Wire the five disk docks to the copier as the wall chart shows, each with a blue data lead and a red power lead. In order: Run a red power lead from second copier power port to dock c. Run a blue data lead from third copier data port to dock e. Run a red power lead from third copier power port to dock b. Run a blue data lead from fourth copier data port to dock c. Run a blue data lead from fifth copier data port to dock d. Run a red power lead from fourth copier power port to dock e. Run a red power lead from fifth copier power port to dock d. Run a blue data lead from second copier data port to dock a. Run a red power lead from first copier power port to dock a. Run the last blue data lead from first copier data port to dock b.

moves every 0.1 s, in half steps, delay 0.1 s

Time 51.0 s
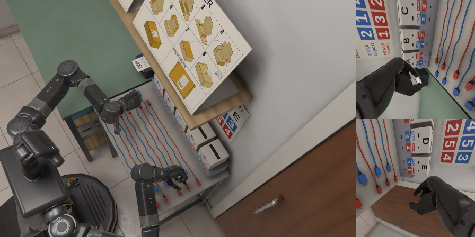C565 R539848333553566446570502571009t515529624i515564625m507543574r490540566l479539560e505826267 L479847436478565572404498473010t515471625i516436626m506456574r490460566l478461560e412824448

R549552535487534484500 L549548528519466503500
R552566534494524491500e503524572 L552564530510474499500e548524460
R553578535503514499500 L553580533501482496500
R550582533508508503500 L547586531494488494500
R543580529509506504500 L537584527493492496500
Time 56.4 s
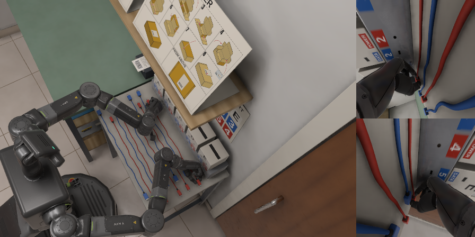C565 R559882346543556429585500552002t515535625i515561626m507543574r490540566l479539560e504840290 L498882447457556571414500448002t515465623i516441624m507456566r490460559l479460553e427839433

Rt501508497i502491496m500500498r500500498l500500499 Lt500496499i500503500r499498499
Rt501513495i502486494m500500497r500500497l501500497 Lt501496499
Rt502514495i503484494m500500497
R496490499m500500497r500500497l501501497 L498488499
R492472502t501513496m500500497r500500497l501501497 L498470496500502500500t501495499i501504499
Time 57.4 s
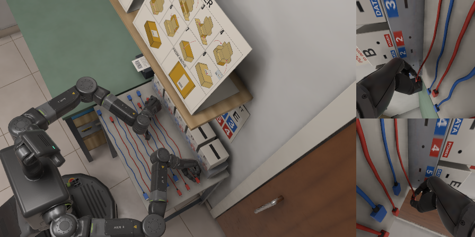C565 R554870346554556437576500565001t515535624i516559626m507544567r491540559l479540553e506833280 L497869443470555578407500464001t515465624i516440625m507456565r490458558l479459553e421831441

R451426508500460500500t501506498i500493498m500501498 L484436466498542499500i501506498
R449432519500460500500t501508498i501492497r499501499l500501499e501464462 L487444462500542500500t500493498i501507498
R448448528500460500500t501509497i501490496 L487458462500542500500t500495499i500506499m500499499l500500499
R450464532500462500500t501511497i501489497m500500499r499501499l500501499 L489468466500542500500m500499500
R453478534500462500500t501510497i501491497r500501499 L491478467499542502500i501506498
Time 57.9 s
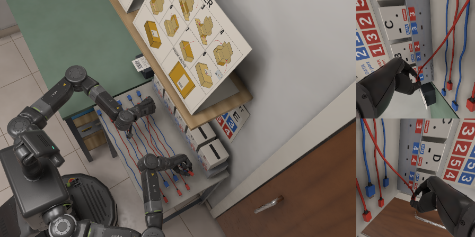C565 R543855351572556459550500587001t515535624i516558625m507545564r490542557l479541552e506826271 L495856435500556583400501500002t515465624i516441626m507456564r490458558l478459552e411825448

R453484541499460502500t501507498i501494498 L492482466500542500500m500500501l500500501
R448488549499460502500t501506498 L493486464500542500500e460488521
R442488558502460501500m500500501r500500501l500499501 L493488464498540499500t501494498i501505498
R438488560502460501500 L492490461498542499500t501493498l501500500
R438490560500460500500 L492494461500542500500t501492498i501507498m500500499
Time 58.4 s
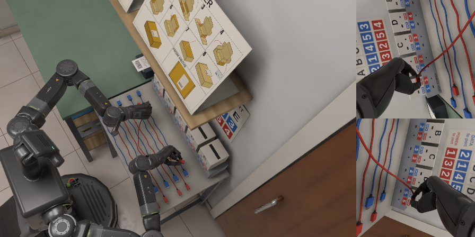C565 R531851363581556485518500598002t515535624i516559625m507545564r490542557l478541552e506826271 L494852426529556578406500535002t515465624i516441625m507455565r490458558l478459553e402823453

R441488559500462500500e503492521 L493496464500542500500t501494498i501506498
R443488556500462500500e503490517 L495496468500542500500t501493498i501508498r500499499l500500499
R446488553502460501500e501490513 L496498473498542499500t501491497i501509497m500500499
R455490547502460501500 L504510479498542499500t501490497i501510497
R466492544502460501500t501508498i501492498 L519530482499540502500t502488496i502512496r500500499
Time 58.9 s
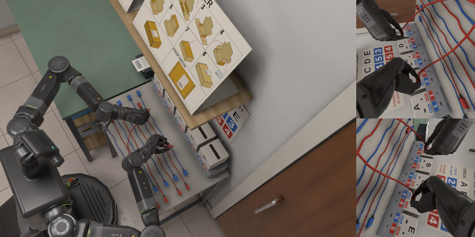C565 R517849379582556512485500599002t515535624i516559625m507545564r490542558l478541553e506824275 L494852417555555563425500566001t515464624i516441625m507455564r490457557l478459552e392823457

R490500551500462500500t501510497i501491497r500500499l501501499 L535554494499538502500t502487496i502513496m500500499l500499499
R520510564500462500500t502511497i502489497m500500499r500501499 L550572512500536500500
R544516570500466500500t502512496i502487496r500501498 L558578529498530499500
R555518558502472501500t502513496i503486495l500500499 L562568537498522499500e530502491
R555512544503480499500t501514496m500500499 L559550537500512500500e539490488
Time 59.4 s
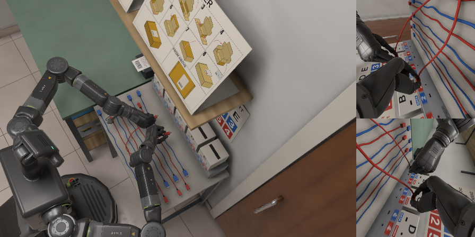C565 R520851394574556536456501590001t515536624i516559626m507545564r490543557l479542551e506823279 L506867419570556544447500585001t515464624i516441625m507455563r490457556l478458551e394827456

R549508528i502486495 L551528529501506498500e540488486
R534500518t502514495 L534512518
R514500507t502510497i500491497 L516504508t501489496i502510496
Rt502506498i501494498 Lt501493498i501506498
Ri501494498m500500501r500500501l500500501 Lt501495498i501505498m500500501l501501501
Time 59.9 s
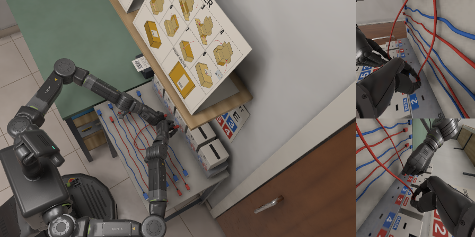C565 R528853400572556541450500587001t515536624i516559626m507545563r490543556l478542551e507822282 L515873424572556541450500587001t515464624i516441625m507455563r490457556l478458551e400825454

Rm500500502 Lr500500501
Rt501507498 Lm500500502
Ll501500501
R499498497
R501498496
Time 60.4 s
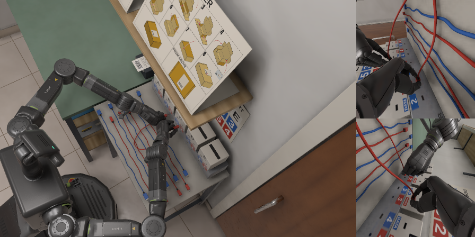C565 R528853400572556541450500587002t516535624i516559626m507545565r490543557l478542552e507822282 L515873424572556541450500587002t515465624i516441625m507455565r490457557l479459552e400825454

hold
hold
hold
R502498501499498502500 L501498498498502503500
R504500501498496503500 L506498502496502507500
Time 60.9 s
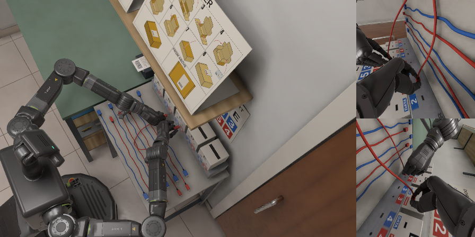C565 R529853400572556541450500587002t516535624i516559626m507545565r490543557l478542552e507822282 L515873424572557540451500587002t515465624i516441625m507455565r490457557l479459552e400824454

R508500503498496503500 L509496504496502507500
R509500501e500486507 L507498504
R508496503 L507498504
R505496503 L507498504499500502500
R507498504499500502500 L508496503
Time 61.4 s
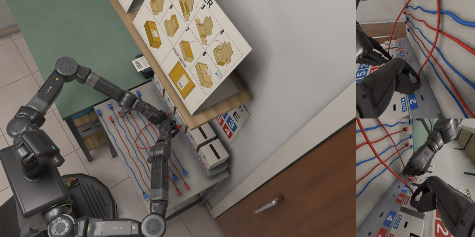C565 R531853401570558542448500586002t516535624i516559626m507545565r490543557l478542552e507819283 L517873425570560538452501587002t515465624i516441625m507455565r490457557l479459552e403817453

R508498503 L507496504
Rt500507498i501493498r500499501l501499501 L505498503t500494499r500500501
Rt500509497i501491497l501500500 Lt500492498i501507498r500501500
Rt500510497i501490497m500500499r500500499 Lt500491497i501509497m500500499r500500499l500500499
Rt500512496i502489496 Lt500490497i501510497
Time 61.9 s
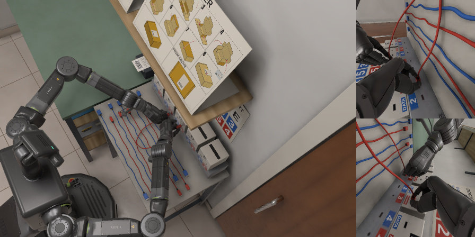C565 R531853401569558542448500586001t516536624i516559625m507545564r490542558l479542552e506819284 L518873426570560538452501588001t516464624i516441625m507455565r490458557l479459552e405815452

Rt500513496i502487496l500500499 Lt500488496i502512496m500500498
Rt500514495i502486495m500500499 Lt500487496i502513496r500499499
R503498499r499501499
R507498500t502521492i504479492 L502500504t501480493i503519492
R511498502t502525489i505475488 L506500506t501476490i504524489
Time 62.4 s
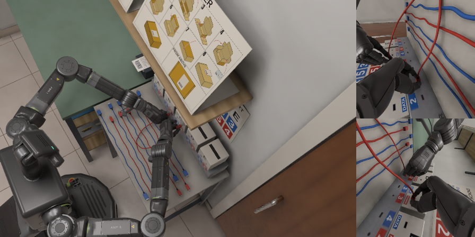C565 R532853401569558542448500586000t516536624i517559626m507545563r490543556l478542551e506819284 L518873426570560538452501588000t516464624i516441625m507455563r490457556l478459551e405815452

R512500503t502525489i504474488 L509500508t502475490i505525489
R514500504t502525489 L512500511
R518500505 L514502512
R524500504 L514502514
R521502504 L513502513
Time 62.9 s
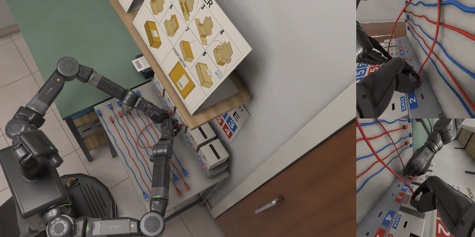C565 R533853402569559542448500585000t516537624i516558625m507545563r490543556l478542551e506819286 L520873427570560538452501588000t516463624i516441625m507455563r490457556l478459551e407812450

R521502504 L514502514
R521502504 L514502514
R521502504 L514502514
R518502502 L512504511
R509500501501502498500 L505502503
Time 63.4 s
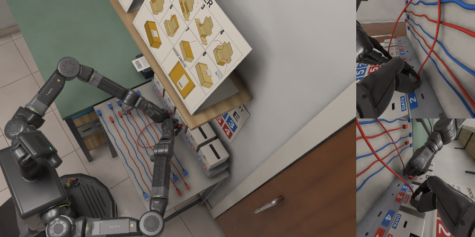C565 R533853402569559542448500585000t516537624i516558625m507545563r490543556l478542551e506819286 L520873427570561538452501588000t517463624i516441625m507455563r490457556l478459551e409810449

R503498499 L498500499
R494498498 L494500494
R492496497 L493498493
R492496497
hold
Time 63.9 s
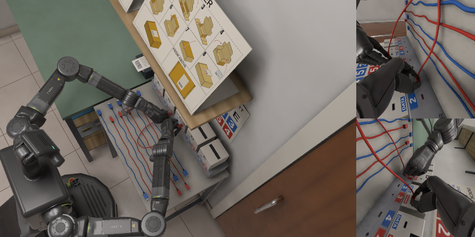C565 R533854402570558542449500586000t515536624i516558625m507545563r490543556l478542551e507819285 L519873426570560538451501587000t516463624i516442625m507455563r490457556l478459551e405815452

Rt503522491i504477490 Lt503478490i504522490
Rt502515495i503485494m500501499 Lt504475489i505524489
Rt502512496i502488496 Lt502481492i503519492
Rt500504499i499496499m500499500 L494498494t500494498i500507498
R493496496t500500499i499500500m500499501 L494496494t500501500i500499500
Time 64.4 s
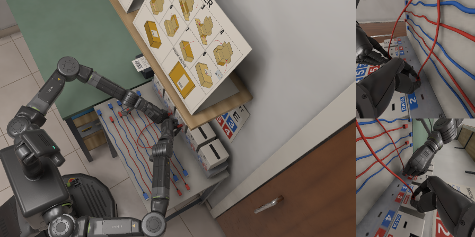C565 R533853402570558542449500586001t515536624i517559626m507545562r490543556l478542551e507819285 L519873426570560538451501587001t515464624i516441625m507455563r490457556l478459551e405816452

Rt500499500i499501500 L493496493t500501500
R489496495t500499499i499501499 L489496491t501501500i500498500
R477496487501500498500t500498500i499502499 L477498484502500497500t501501500i500498500
R462496477t500495500i499505500m500500502r500499501l500499501 L462496477503500495500t500506500i499495500m500500502r500501501l500501501
R449494468501508496500t500493500i499506500m500499505r500500503l501498503 L447484472506492494500t500508500i499495500r500500503l501502503
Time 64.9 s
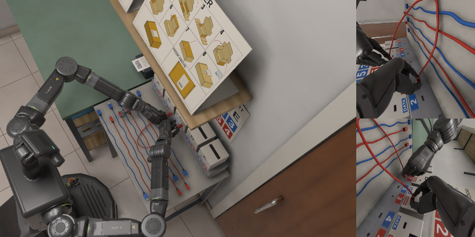C565 R528853400570557542448500586006t515532624i515562625m507544564r490543556l478541551e507820282 L515873423571559539452501587006t516468624i516438625m507455563r490457556l478459551e401821454

R444490461501518496500i500505500m500499504r500499504l501498505 L441462470506484494500t500506500m500501507r500501504l501502505
R441486456501528498500t500497500m499499507r500499503 L435444471502472497500i500498500m500501504r500501503
R446484452500536500500m499500505r500497504 L433428475501464498500i500499500m499501507r500503504
R453484447500542500500m499500505r500498504l500500502 L431424481500458500500m499500505r500502504l500500502
R466488443500544500500e501498510 L433428492500456500500m500500505r500501505
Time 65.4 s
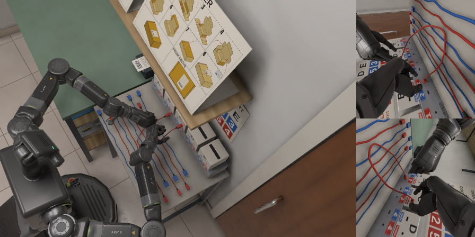C565 R516850389579556525470500595014t515526624i515568625m506543572r490540563l479539556e506824279 L499860418561556556433500574014t515474624i515433626m506457571r490460563l479461557e392828457

R484492448500544500500r500500502l500500502 L447450508500456500500r500500502l500500502
R502498458500544500500m500501501r500500502 L462468521502458501500r500500502
R514502468498542499500l501500502 L478486529502458501500l500500502
R519504474498542499500 L487494534502458501500
R526506472498542499500r500500501 L488500540502456501500e528496490
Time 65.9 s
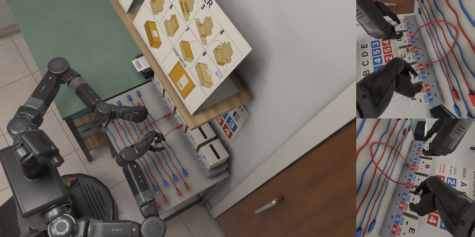C565 R516850378583556495506500600014t515526624i515568625m506544574r490540565l479539559e506824284 L489852424538556574411500545014t515474624i515433626m507457574r490460566l478461559e395827456

R531506468500544500500 L486502546502456501500
R536506464500544500500 L487502552500458500500
R538508465500542500500 L487504552500458500500
R540508464498542499500 L488502554500458500500
R540508464498542499500e499500519 L489504553502458501500
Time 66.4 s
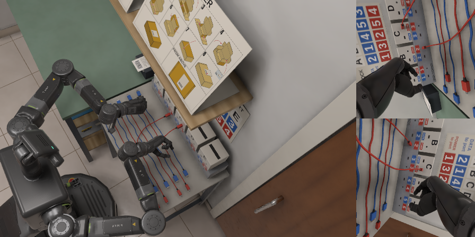C565 R525852369576556466541500591014t515526624i515568625m506544574r490540566l479539559e506826289 L485854437509556582401500511014t515474624i515433626m507457574r490460566l478461560e400827454

R537508467500542500500e498498521 L490504551502458501500
R532508473500542500500 L491504542502458501500
R530510477500542500500 L494504537500458500500
R529516478500542500500 L494512537500458500500e533504483
R539536473502538501500 L497532548498462499500e519512489
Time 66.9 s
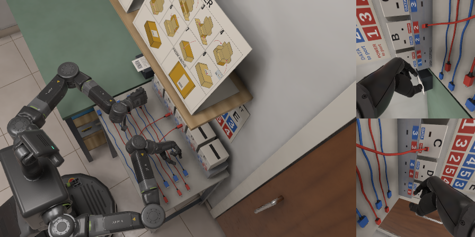C565 R533855361559556442570500571014t515526624i515568625m506544574r490540566l479539559e505827295 L483856448479556580403500475014t515474624i515433626m507457574r490460566l478461560e406828451

R546558471505532503500 L498554554495466497500e509524494
R544578477508528506500 L503576550491472496500e508536491
R535582490508522506500 L508582534491476496500
R526572498507518504500 L509572523493482496500
R516556498505512503500 L507554514495488497500
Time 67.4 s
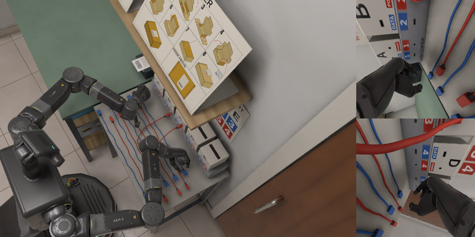C565 R542873357542562433585500553014t515526624i515568625m506544574r490540566l479539559e504836298 L483873459463562569412500453014t515474624i515433626m507457574r490460566l478461560e409836448

R507528497503508502500 L503528507497494498500
R501508498
hold
R498498499
hold
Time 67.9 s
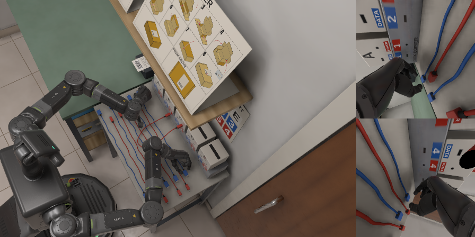C565 R543877357538563433587500550014t515526624i515568625m506544574r490540566l479539559e503838298 L484877459461563567413500450014t515474624i515433626m507457574r490460566l478461560e410838447

R500504500495500497500 L499502497506504502500
R500512500488500492500 L499510494513514506500
R500520500487500491500 L497518493516516508500
R499522497492500494500 L497520498
R499518497 L497518498
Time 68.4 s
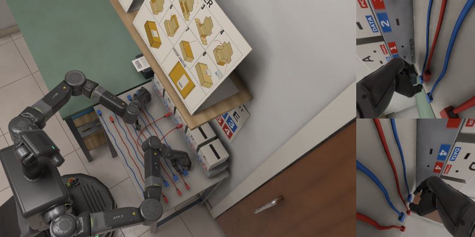C565 R543880357541556428587500550014t515526624i515568625m506544574r490540566l479539559e502840301 L484880459464556575410500457014t515474624i515433626m507457574r490460566l478461560e409839447

R499512497 L499514497
R498506499 L499508497
hold
R498502499t501500501
hold
Rt502500501i500499500 Lt501499500
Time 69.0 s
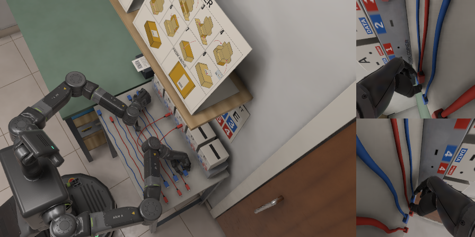C565 R543882357541556428587500550014t514527625i515568625m506544574r490540566l479539559e502841302 L484882459464556575410500457014t514474624i515433625m507457574r490460566l478461560e409840447

Rt502503500i500497500 Lt501497500i501504500
Rt501506500i500495500 Lt501495500i501506500
L498500499
Rt501505500i501494500 Lt501496500i501507499
Rt501506500i501493500 Lt501496500i501508499
Ri501492500 Lt500496500
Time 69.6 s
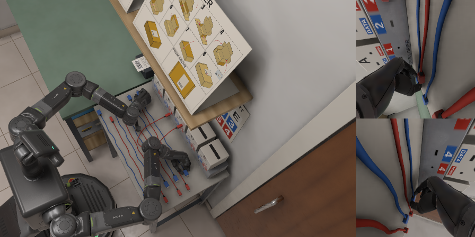C565 R543882357541556428587500550007t514532625i515565626m506544574r490540566l479539559e502841302 L484882459465556575410500457007t515469624i515437626m507457574r490460566l478461560e409840447

Ri501493499 Lt501500500i500502500
Rt501506498i501491497r500500499 Lt501495499i501507498r500500499l501500499
Rt502511496i503486495m500500497r500500497l500500498 Lt501490497i502512496m500500497r500500497l501500497
Rt502516494i503482494 Lt502486495i503516494
Rm500500497r500500497l501500497 Lm500500497r500500497l501500497
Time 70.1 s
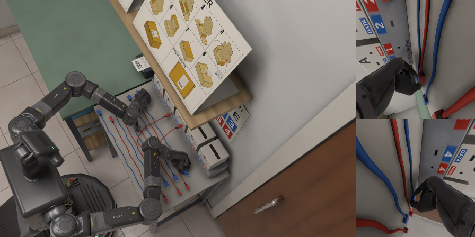C565 R544882357542556428587500550004t515534625i515563626m506544573r490540564l479539558e502841302 L484882459465556575410500457005t515468624i515439626m507457572r490460564l479461558e409840447

Rm500500497r500500497 Lt502486496i503516495m500500497r500500497l501499497
R498498496m500500497l501501498 L498496499m500500497r500500497
R497482498m500500497r500500497l500500498e503486502 L498480496t501486496m500500497r500500497l500500498
R496464499500498500500 L500462493500504500500m500500497r500500497l500500498
R493444500500484500500t501512496i502485495m500500497r500501497l500500498 L501442488500516500500t501488496i501513495m500500497l500500498e486466514
